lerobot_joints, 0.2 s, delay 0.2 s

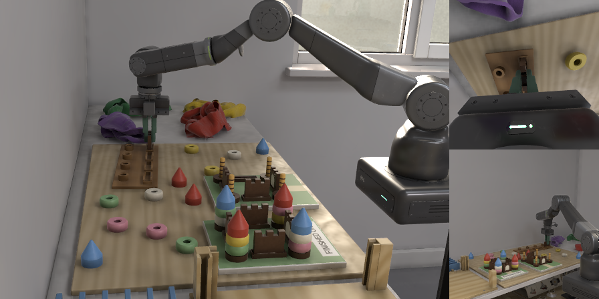R joints 22 73 31 0 76 73, 719 -334 877, -1 0 -100, -100 9 1, 10. Torso joints 483. Base. Camera 796 1190 1339, -18 -93 -31, -98 18 4
{"j1.pos": 21.7, "j2.pos": 73.0, "j3.pos": 30.9, "j4.pos": -0.2, "j5.pos": 76.3, "j6.pos": 73.2, "grip.pos": 9, "t1.pos": 482.7, "forward.pos": 0.0, "left.pos": 0.0, "turn_left.pos": 0.0}

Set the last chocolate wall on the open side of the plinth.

{"j1.pos": 20.8, "j2.pos": 66.2, "j3.pos": 38.6, "j4.pos": 0.0, "j5.pos": 75.2, "j6.pos": 68.8, "grip.pos": 8, "t1.pos": 482.7, "forward.pos": 0.0, "left.pos": 0.0, "turn_left.pos": 0.0}
